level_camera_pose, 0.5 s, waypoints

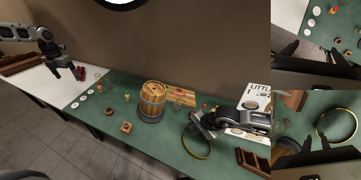R 297 486 206, -10 97 20, 43 23 -87, 30. L -376 295 413, 0 100 0, 99 0 -16, 110. Base. Camera 549, 0 69 73, 100 0 0
R574622302490597520543523413030 L406574353500600500599500484110 B500500500

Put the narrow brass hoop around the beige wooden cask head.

R574631303490597520543523413030
